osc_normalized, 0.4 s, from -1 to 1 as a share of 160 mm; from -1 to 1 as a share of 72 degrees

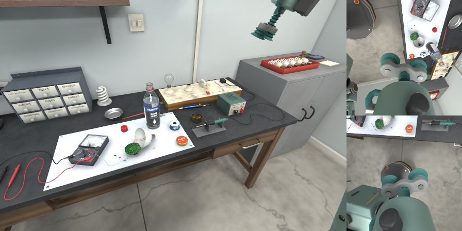R 430 -356 480, 21 26 -94, 34 -92 -18, 40. L 511 201 438, 13 -32 -94, 91 -33 24, 40. Camera 132 -30 551, 75 -28 -59, -35 -94 0

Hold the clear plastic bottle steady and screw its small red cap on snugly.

[0.135, -0.024, -0.002, 0.000, 0.000, 0.000, -1.00, 0.000, 0.000, 0.000, 0.000, 0.000, 0.000, -1.00]
